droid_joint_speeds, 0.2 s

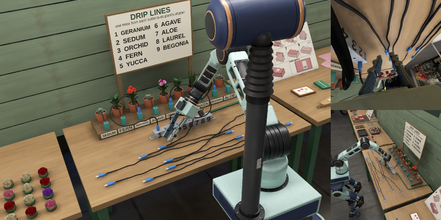R joints 8 52 6 88 44 62 45, 544 151 53, -14 69 -71, -98 -19 0, 30. Torso joints 330. Base. Camera -688 583 984, 81 -28 -52, -37 -93 -8

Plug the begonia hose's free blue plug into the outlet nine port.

[-0.07, 0.02, 0.06, 0.12, 0.09, -0.19, -0.03, 0.84, 0.000, 0.000, 0.000, 0.00]
